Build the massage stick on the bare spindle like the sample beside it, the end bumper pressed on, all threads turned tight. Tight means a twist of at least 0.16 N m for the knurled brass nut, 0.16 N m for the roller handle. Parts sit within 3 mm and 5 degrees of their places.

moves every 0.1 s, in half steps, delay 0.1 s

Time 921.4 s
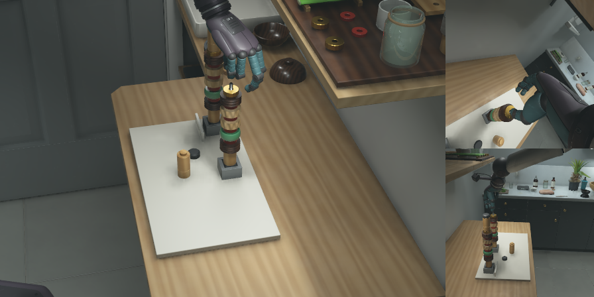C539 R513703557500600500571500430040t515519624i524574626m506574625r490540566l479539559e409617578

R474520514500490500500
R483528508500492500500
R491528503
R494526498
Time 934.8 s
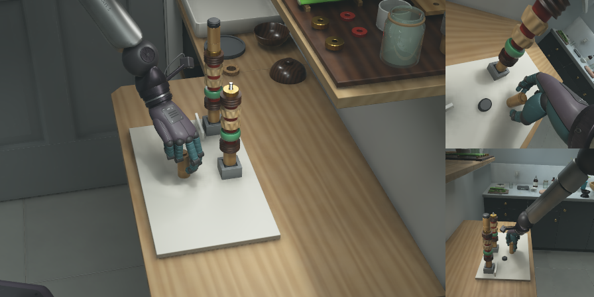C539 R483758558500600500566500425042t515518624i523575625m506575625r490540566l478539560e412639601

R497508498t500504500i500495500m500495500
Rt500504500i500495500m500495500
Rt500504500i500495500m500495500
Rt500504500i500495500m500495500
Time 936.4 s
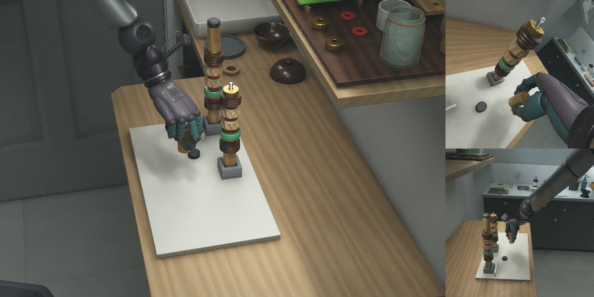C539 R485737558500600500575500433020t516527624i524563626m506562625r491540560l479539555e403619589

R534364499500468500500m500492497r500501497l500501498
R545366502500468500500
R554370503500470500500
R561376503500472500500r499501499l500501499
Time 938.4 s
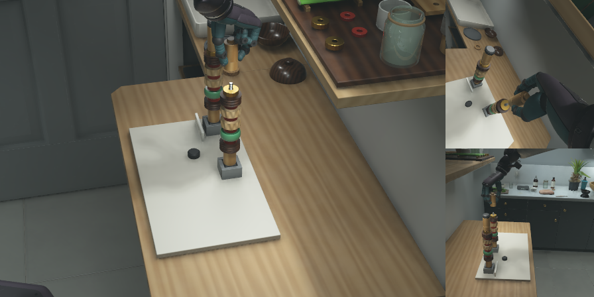C539 R508692560500600499562501579020t515527624i524563626m507563625r490543556l478542551e411615519

R497502498503408499500
R496502499502436501500
hold
R496500499500484500500
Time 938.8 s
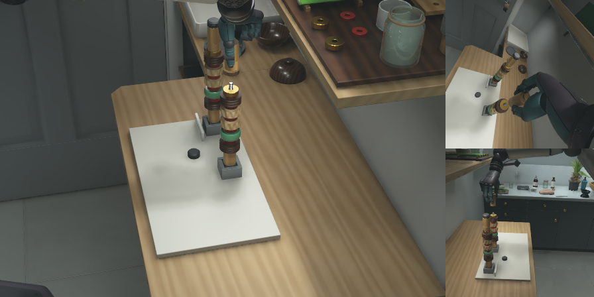C539 R509692560501600500510500599020t515527624i524563626m507563625r490543556l478542551e423629515

hold
hold
hold
hold
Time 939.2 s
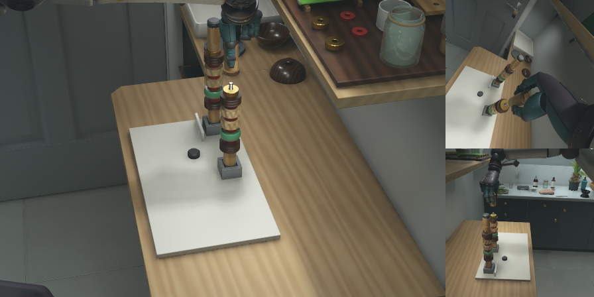C539 R508692560501600500503500600020t515527624i524563626m507563625r490543556l478542551e424631516

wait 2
R497508501
R497520501
R496530502t502518495
R497534501
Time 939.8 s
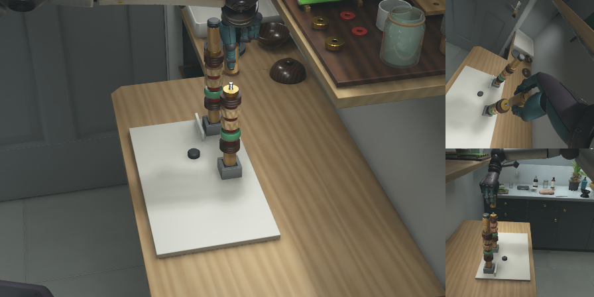C539 R508694560500600500503500600020t515527624i524563626m507563625r490543556l478542551e425632516

R497532501
R496528499
R496520499
R498514499500500500500
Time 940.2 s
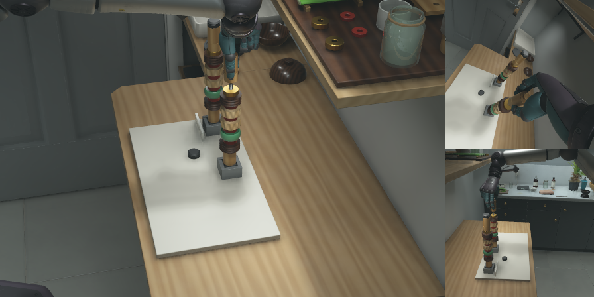C539 R508700560500600500503500600020t516527624i524563626m507563625r490543556l478542551e425633515

R498510499
R497508501
R497508501
R496508499
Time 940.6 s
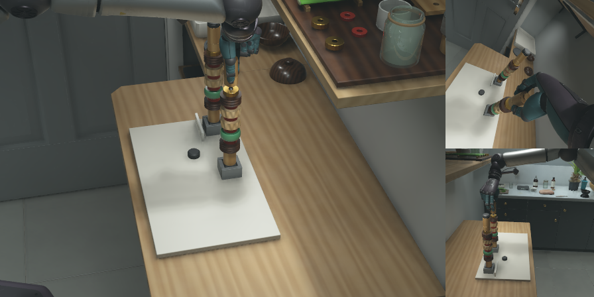C539 R508702561500600500503500600020t516527624i524563626m507563625r490543556l478542551e426634515

R497506498
hold
hold
hold
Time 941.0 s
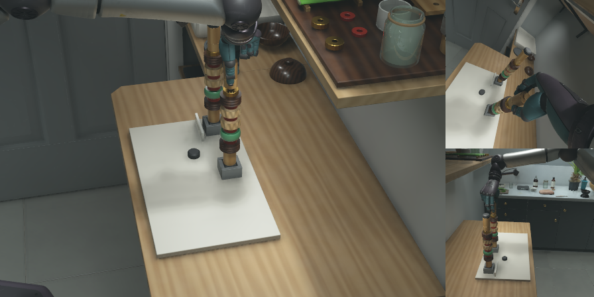C539 R508703560500600500503500600020t516527624i524563626m507563625r490543556l478542551e426634514

R497502501
R497504501
R497506498
R497504498500508500500
R497502498500544500500
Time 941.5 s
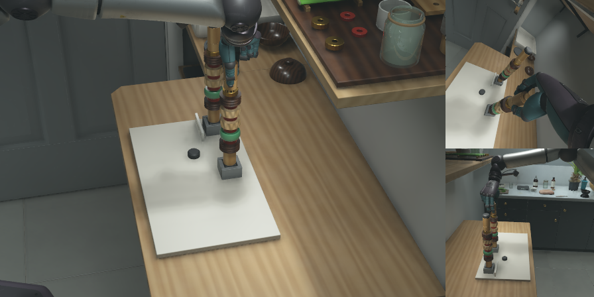C539 R508704560500600500503500600020t515527624i524563626m507563625r490543556l478542551e426634514

R497502501500588500500
R496500499500620500500
R495502497500634500500
R495502497500634500500
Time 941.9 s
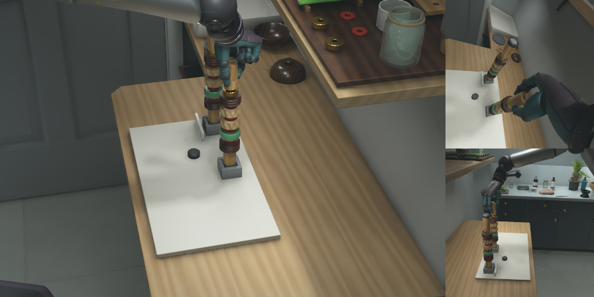C539 R508704561500600499548501587020t515527624i524563626m507563625r490543556l478542551e419625514

R497504498501630498500
R497502498501620498500t504518495m499491497
R497502498499608497500
R497502498499600497500
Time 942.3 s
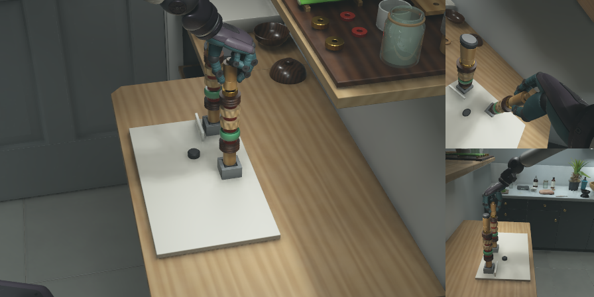C539 R508704560499600500596501527020t515527624i524563626m506562625r490543556l478542551e407608539

R497502498499596497500
R497500498498596499500
R497500498498598499500
R497500501498608499500
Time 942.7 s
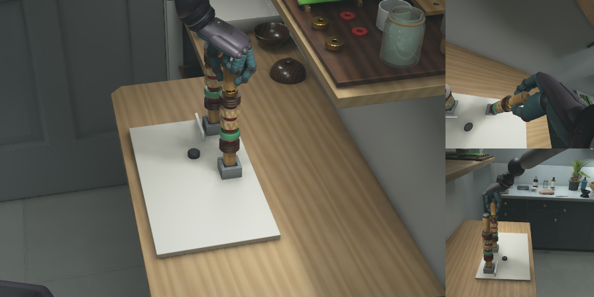C539 R508704560499600501596501474020t516527624i524563626m506562625r490543556l478542551e404608565

R497500501498622499500
R497498501498634499500
R497498501496638499500
R496498502496610499500
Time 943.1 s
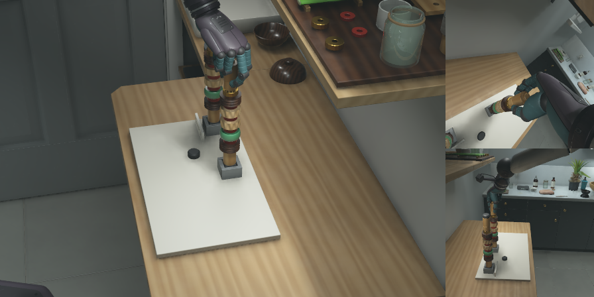C539 R508704560500600502556502417020t516527624i524563626m506562625r490543556l478542551e407621588

R495500504496566499500
hold
Rt501518495m500493497
hold
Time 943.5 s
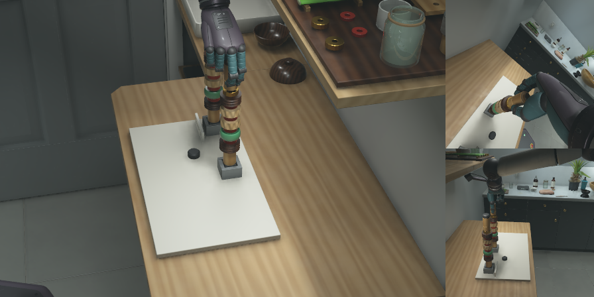C539 R508704560500600500530500405020t516527624i524563626m506562625r490543556l478542551e411628592

hold
hold
R498500499500496500500t501512497i499493498m500495498
R499500497500484500500t500503500i500498500m500499500
R499500497502448501500t500498500i500502500m500502500
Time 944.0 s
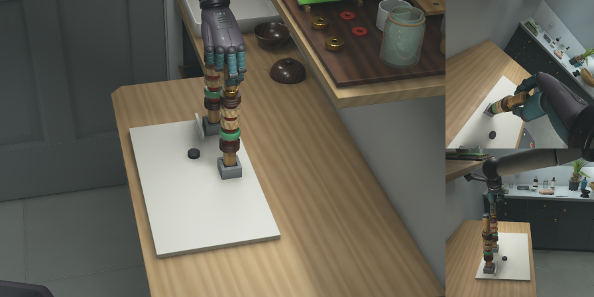C539 R508704560500600500530500405020t516527624i524563626m506562625r490543556l478542551e411628592

R499500497502408501500t500497500i500504500m500504500
R497500498500380500500t500494500i500508500m500508500r500499501l500500501
R495498497501370498500t499494500i500508500m500509500r500498504l501498503
R496496499499376497500t499497500m500506500r500499503l501497504
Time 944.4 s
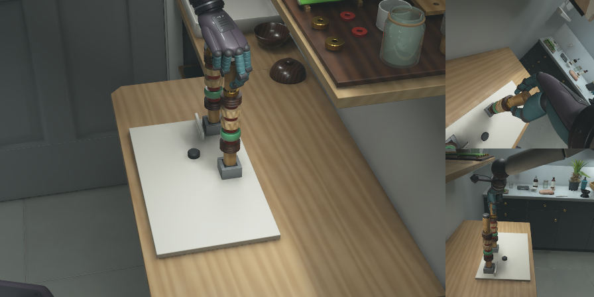C539 R508705560499600501566501425029t516523625i524568626m506567626r490543556l478542551e406619586

R496494499499388497500t499500500i500501500r500498506l500499503
R497492501501396496500m501500500r500500504l500499502
R498492499501402496500r500500504l500500502
R499490497501406496500r500500502
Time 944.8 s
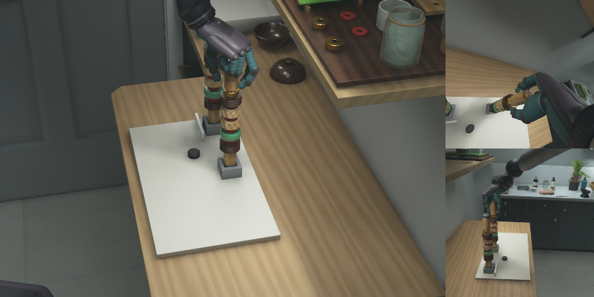C539 R508705560498600500599502488037t515521625i524572626m506573626r490541563l478540555e405607556

R499490497502406497500r500500502l500500502
R499492497501396498500r500500502
R501492498503386499500l500500502
R501490496504376498500r500499501
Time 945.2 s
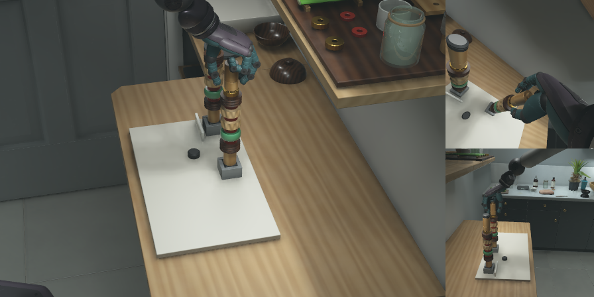C539 R508705561499600498591502542036t515521625i524572626m507573626r490541565l478539558e410611530

R501488496506368499500l501500501
R499490494506364499500
R499494494506370499500l501499501
R497498493503406499500
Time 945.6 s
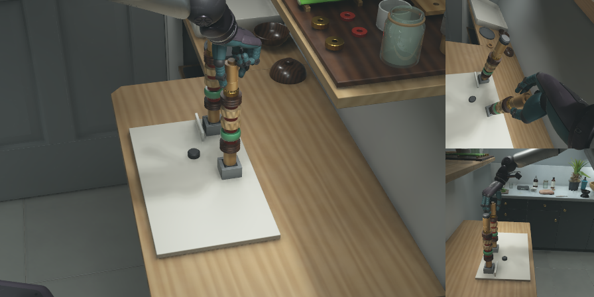C539 R508704561500600498547502588036t515521625i524572626m507573626r490540566l479540559e417623515

R497500493503448499500
R496498495
hold
hold
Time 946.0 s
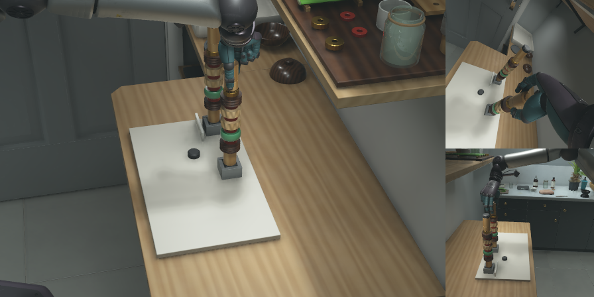C539 R508704560501600500508500600036t515521625i524572626m507573626r490540566l479539560e425633513

hold
Rt500513500i500487500m500487500
hold
Rt500508500i499491499m500494499
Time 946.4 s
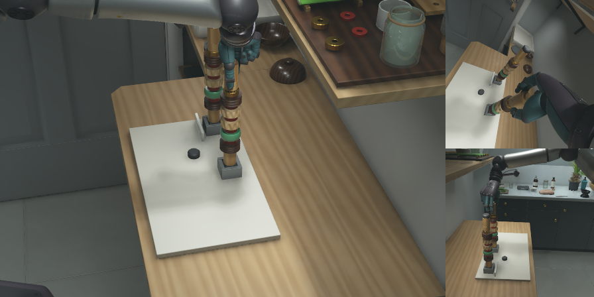C539 R508704560500600500508500600024t515527625i524565627m507566626r490540566l479539560e425634513

Rt501506498m499497498
Rt502515495i498492497m499493496r500501498l500501498
Rt503523492i498488496m499489495r500500497l500500497
R497498501500524500500t503524491i498487495m500489495r500500497l501500497
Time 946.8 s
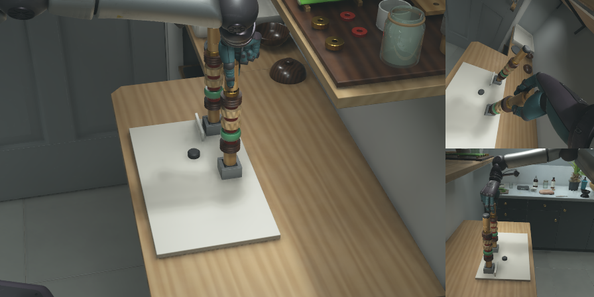C539 R508704560500600500508500600021t515528625i524563626m506564625r490541565l479539558e425634513

R497498501500566500500r500500497l501500497
R496498499500604500500t503523492r500500497
R496498499500626500500i498488496r500500497l500500498
R497498498500632500500r500500497l500500498
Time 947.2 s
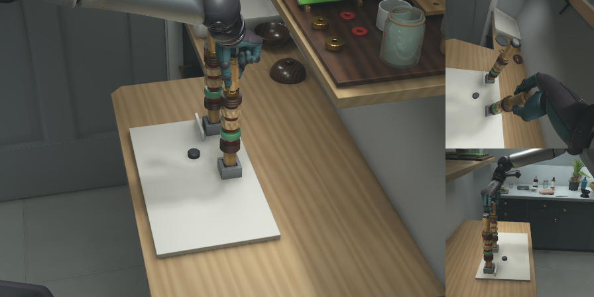C539 R508704560500600500544500590020t514528624i524562626m506564625r491540561l479539555e420627513

R497498498500630500500
R497498498499624497500r500501497l500501498
R497498498499614497500
R498498499499604497500
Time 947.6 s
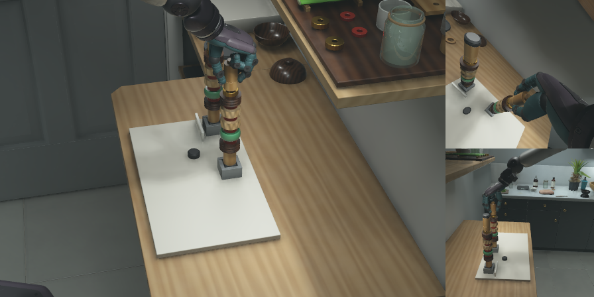C539 R508704560499600500595501531020t514528624i525562625m507564625r491541557l479540552e408608536

R499498497499598497500r499501499l500501499
R499496497499596497500
R498496499498598499500
R498496499498604499500r500502499l500501499
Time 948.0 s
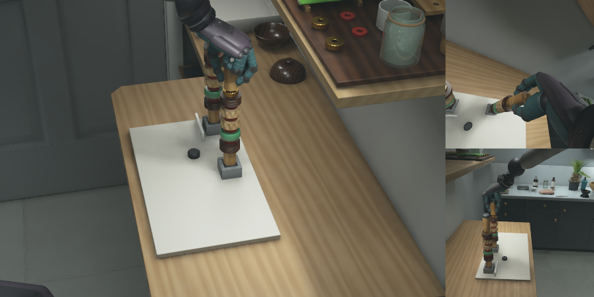C539 R508704560499600501599501484020t514528624i525562626m507564625r490542557l478541551e405607557

R498496499498618499500
R498496499497630498500
R497496501496636499500
R498496503496618499500
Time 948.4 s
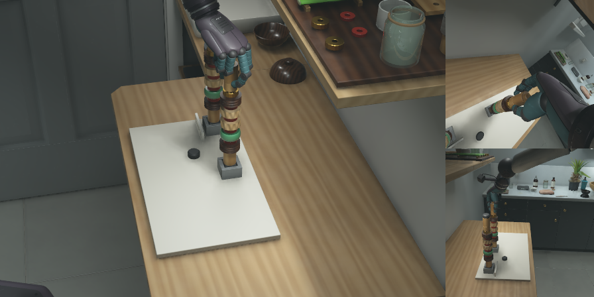C539 R508704560500600502560501420020t514528624i525562626m507564625r490543556l478542551e407619586

R495496504496578499500
R495496504497540501500
hold
hold
